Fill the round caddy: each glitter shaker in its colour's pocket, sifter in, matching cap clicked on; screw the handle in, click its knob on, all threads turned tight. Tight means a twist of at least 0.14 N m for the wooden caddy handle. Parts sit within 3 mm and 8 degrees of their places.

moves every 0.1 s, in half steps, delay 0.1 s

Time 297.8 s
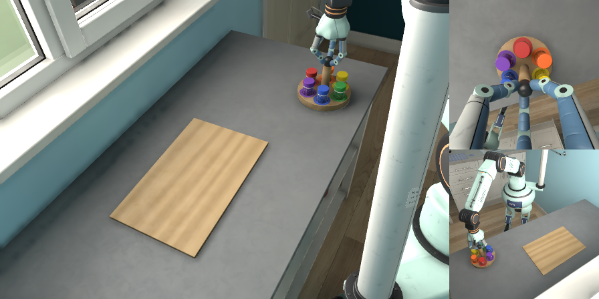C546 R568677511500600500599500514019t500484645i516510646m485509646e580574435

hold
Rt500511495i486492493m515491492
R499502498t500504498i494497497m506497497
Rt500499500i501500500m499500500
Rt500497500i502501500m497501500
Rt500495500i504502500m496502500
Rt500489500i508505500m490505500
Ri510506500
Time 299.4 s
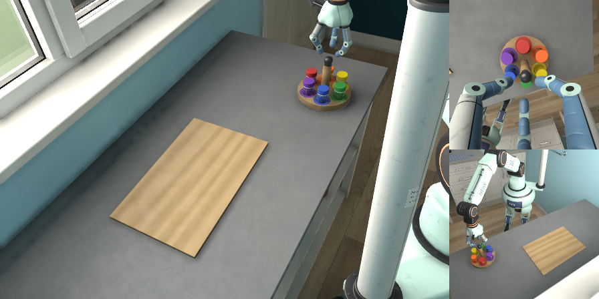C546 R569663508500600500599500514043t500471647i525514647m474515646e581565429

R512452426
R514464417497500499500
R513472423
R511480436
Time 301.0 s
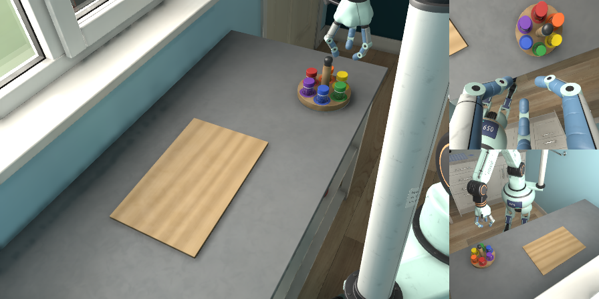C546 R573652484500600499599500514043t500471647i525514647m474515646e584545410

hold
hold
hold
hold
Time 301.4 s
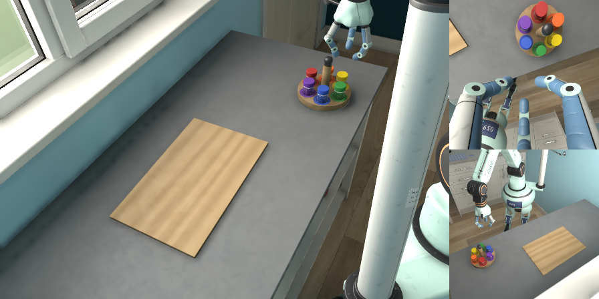C546 R573652484500600499599500514043t500471647i525514647m474515646e584545410

done
